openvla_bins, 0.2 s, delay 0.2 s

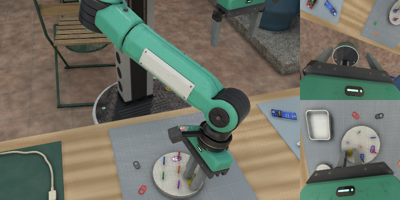R 98 183 689, -24 79 56, -42 -61 67, 22. L 221 -167 782, -1 74 67, -91 28 -32, 110. Camera 1426, 1 -74 -67

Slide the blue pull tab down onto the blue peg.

129 112 121 129 132 132 51 128 128 128 128 128 128 255
